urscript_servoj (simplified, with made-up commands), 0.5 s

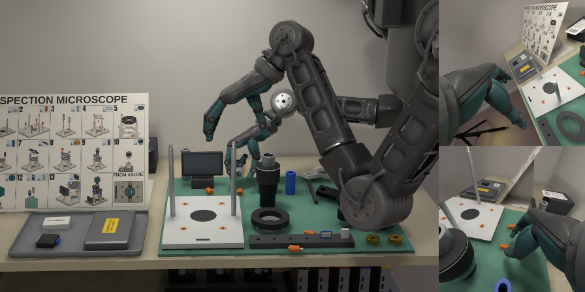R joints -31 13 20 120 47 -57 -1, 365 -321 56, 6 42 -90, 99 -13 0, 16, tips 15 25 124, 15 68 125, 6 43 75, -10 40 66. L joints 17 -8 -51 123 -22 -114 39, 386 -49 269, 0 0 -100, -100 0 0, 96, tips 15 12 123, 21 -106 124, 4 -106 125, -13 -107 122. Torso joints 444. Base. Camera 443 1196 701, -1 -94 -35, -100 2 -1
right: servoj([-0.5435, 0.2296, 0.3433, 2.1003, 0.8135, -0.9890, -0.0090])
right: rq_move(212)
right: set_thumb([0.015, 0.025, 0.124])
right: set_index([0.015, 0.068, 0.125])
right: set_middle([0.006, 0.043, 0.075])
right: set_ring([-0.010, 0.040, 0.066])
left: servoj([0.2893, -0.1314, -0.8856, 2.1536, -0.3913, -1.9894, 0.6720])
left: rq_move(0)
left: set_thumb([0.015, 0.012, 0.123])
left: set_index([0.021, -0.106, 0.124])
left: set_middle([0.004, -0.106, 0.125])
left: set_ring([-0.013, -0.107, 0.122])
set_torso([0.444])
set_base([0.000, 0.000, 0.0000])

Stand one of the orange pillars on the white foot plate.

right: servoj([-0.5498, 0.2467, 0.2609, 2.0264, 0.7785, -0.8730, 0.0110])
right: rq_move(213)
right: set_index([0.015, 0.069, 0.125])
right: set_ring([-0.010, 0.040, 0.067])
left: servoj([0.2886, -0.1300, -0.8853, 2.1541, -0.3911, -1.9885, 0.6719])
